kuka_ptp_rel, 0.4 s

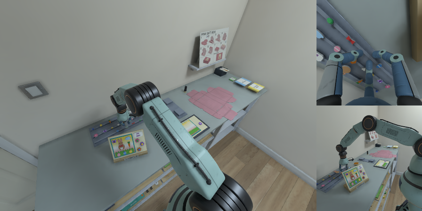R joints -5 57 67 -1 51 -103, 624 56 59, -1 0 -100, -32 95 0, 23, tips 0 -25 145, 15 8 144, -15 8 144. Torso joints 312. Base. Camera 38 164 769, 60 -41 -68, -56 -83 0

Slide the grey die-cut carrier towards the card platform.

PTP_REL {A1 -1.89, A2 3.92, A3 -8.27, A4 -0.07, A5 4.64, A6 -7.69}
GRIP(26.9)
SET_thumb({thumb_x 0.0, thumb_y 1.1, thumb_z 0.8})
SET_index({index_x 1.3, index_y 0.8, index_z 0.8})
SET_middle({middle_x -1.6, middle_y 0.9, middle_z 0.8})
